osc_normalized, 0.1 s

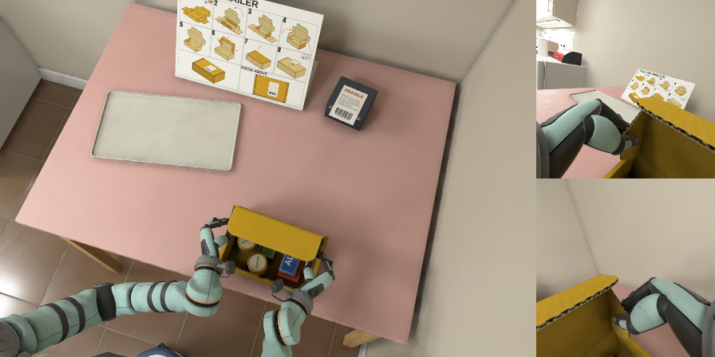R 636 -176 942, 70 54 -47, 64 -76 8, 2, tips 14 33 104, 18 49 107, 3 45 106. L 587 39 940, 87 -18 -47, -24 -97 -7, 0, tips 15 -33 104, 17 -47 107, 4 -45 105. Base. Camera 351 -233 2080, 31 21 -93, 56 -83 0

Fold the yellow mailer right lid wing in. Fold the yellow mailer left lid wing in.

[-0.030, -0.012, -0.038, 0.003, -0.029, 0.014, 1.00, 0.000, 0.000, 0.000, 0.000, 0.000, 0.000, 0.000, 0.000, 0.000, -0.037, -0.004, -0.044, 0.018, -0.026, -0.020, 1.00, 0.000, 0.000, 0.000, 0.000, 0.000, 0.000, 0.000, 0.000, 0.000, 0.000, 0.000, 0.000]
